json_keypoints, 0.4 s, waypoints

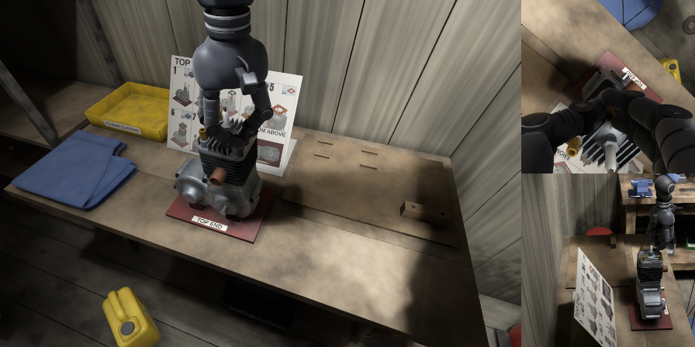R 488 136 303, 0 1 -100, -51 86 1, 0, tips 0 -13 175, 15 1 174, -15 13 178. Base. Camera 133 14 606, 66 15 -74, 21 -98 0
{"arm": {"points": [487.9, 135.6, 423.1, 492.8, 127.9, 303.0, 482.5, 145.0, 303.2], "thumb": [0.0, -12.6, 175.4], "index": [15.2, 1.5, 174.0], "middle": [-15.2, 13.3, 178.3]}, "base": [0.0, 0.0, 0.000]}

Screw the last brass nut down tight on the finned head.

{"arm": {"points": [485.8, 141.4, 422.5, 484.3, 131.6, 302.5, 487.2, 151.4, 302.5], "thumb": [0.0, -9.4, 174.1], "index": [15.2, 0.8, 173.4], "middle": [-15.2, 9.0, 177.3]}, "base": [0.0, 0.5, 0.000]}
